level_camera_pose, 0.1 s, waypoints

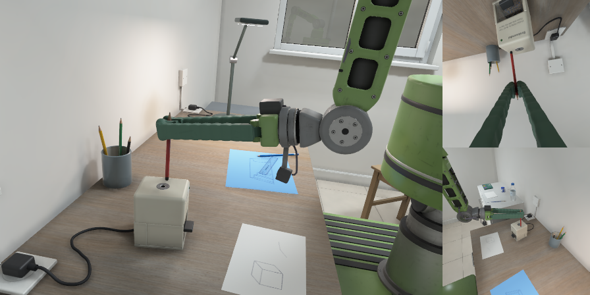R -85 199 582, -92 19 34, -35 0 -94, 3. Camera 438, 3 37 93, 100 -8 0
R479550396408519534465500406003

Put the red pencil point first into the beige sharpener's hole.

R479561396406495534466500406000
